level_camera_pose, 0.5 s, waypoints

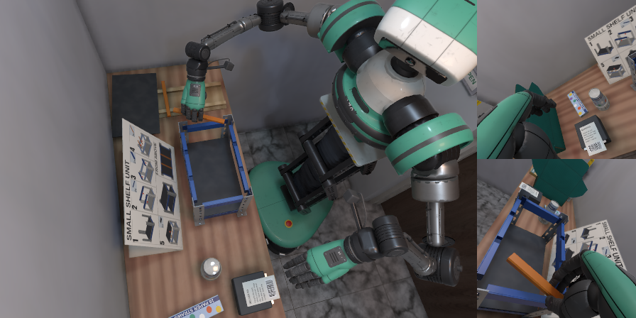R -36 971 595, 1 100 -2, -8 -2 -100, 11, tips 15 35 124, 21 61 125, 4 59 125, -12 57 122, -28 58 110. L 259 793 90, 0 100 0, 93 0 37, 96, tips 15 12 123, 21 -106 124, 4 -106 125, -13 -107 122, -28 -104 102. Base. Camera 1228, 10 91 40, 99 -10 0
R491743399501600498492498400011t500500500i500500500m500500500r500500500l500500500 L565698273500600500593500537096t500500500i500500500m500500500r500500500l500500500 B500500500

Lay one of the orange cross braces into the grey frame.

R501746378502600499533498406000t499516494i499491497m500495498r500498499
